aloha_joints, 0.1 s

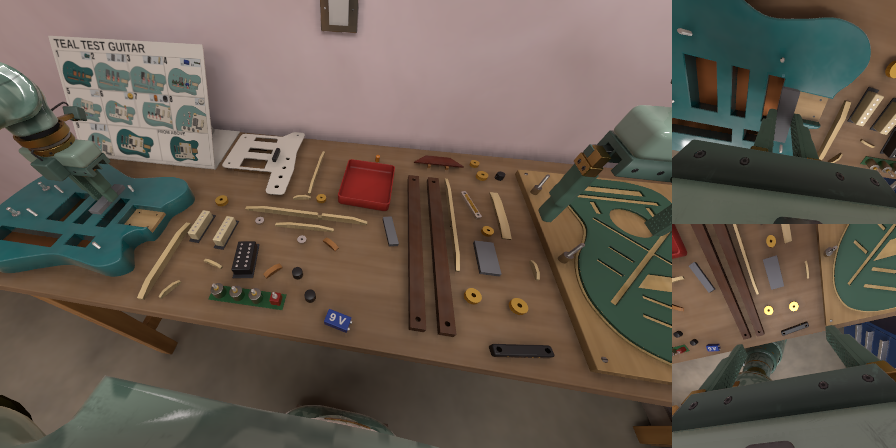R joints 116 61 -88 120 -117 126 -163, 393 -265 1120, 0 0 -100, 0 -100 0, 110. L joints 74 78 -68 81 120 -107 37, 441 560 964, 0 -1 -100, 2 -100 1, 21. Torso joints 330. Base. Head 10 52. Camera 143 13 1359, 61 11 -79, 17 -98 0
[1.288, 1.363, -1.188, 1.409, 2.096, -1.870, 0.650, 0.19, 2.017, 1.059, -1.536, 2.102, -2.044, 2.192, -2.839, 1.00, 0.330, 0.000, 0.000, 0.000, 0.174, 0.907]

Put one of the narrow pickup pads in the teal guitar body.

[1.262, 1.343, -1.187, 1.339, 2.063, -1.830, 0.567, 0.00, 2.018, 1.059, -1.537, 2.102, -2.044, 2.193, -2.840, 1.00, 0.330, 0.000, 0.000, 0.000, 0.173, 0.908]
